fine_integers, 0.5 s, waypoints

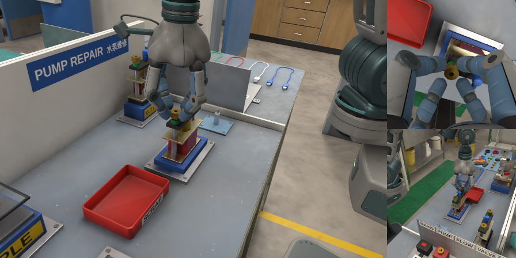R 487 318 147, 0 0 -100, -21 -98 0, 27, tips 0 -23 158, 24 0 158, 0 23 157, -23 0 157. Camera 186 699 408, 47 -70 -54, -80 -60 7
48673,31800,14704,-31219,3366,45,2725,0,-2309,15762,2362,0,15758,0,2316,15736,-2338,0,15733

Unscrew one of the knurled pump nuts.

48678,31828,14333,-31070,4684,-14,1793,0,-1809,15762,1862,0,15758,0,1816,15736,-1838,0,15733
